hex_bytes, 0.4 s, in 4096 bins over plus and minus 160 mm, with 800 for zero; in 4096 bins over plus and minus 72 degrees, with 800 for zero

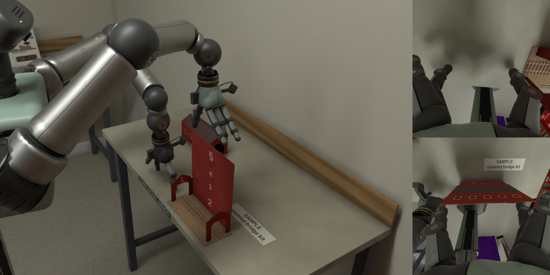R 15 546 1022, 4 100 -5, 59 -6 -81, 126, tips 0 -76 145, 23 102 130, 0 74 147, -23 101 130. L -137 800 1156, 5 99 9, 53 5 -85, 109, tips 0 64 146, 23 -103 129, 0 -63 147, -23 -102 129. Base. Camera 1711, 0 48 87, 100 -1 0

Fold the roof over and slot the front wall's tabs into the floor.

8147FF80C8008008000068008008008008008008008008008008008008127F680D8008008000008008517FC8008008008007B5801800800800800800800
